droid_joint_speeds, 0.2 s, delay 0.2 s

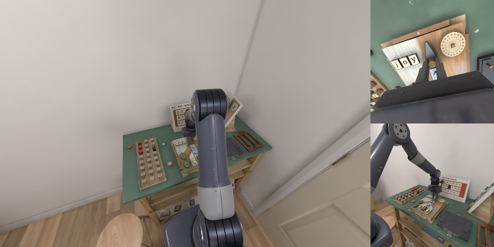R joints 13 46 80 0 54 -13, 543 -111 53, 0 0 -100, -1 -100 0, 19. Torso joints 517. Base. Camera 20 124 702, 71 -26 -65, -35 -94 0

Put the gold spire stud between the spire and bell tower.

[-0.01, 0.01, -0.03, 0.00, 0.05, -0.35, 1.00, -0.001, 0.000, 0.000, 0.00]
